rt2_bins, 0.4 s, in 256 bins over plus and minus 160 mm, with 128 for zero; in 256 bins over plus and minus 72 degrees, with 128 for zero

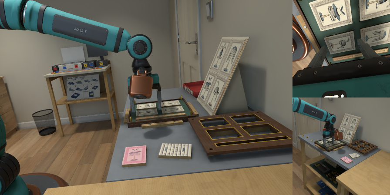R 677 128 40, 0 0 -100, 99 15 0, 88. Camera 801 -584 293, -16 95 -28, 99 14 -11

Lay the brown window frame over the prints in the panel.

0 182 94 143 128 128 128 172
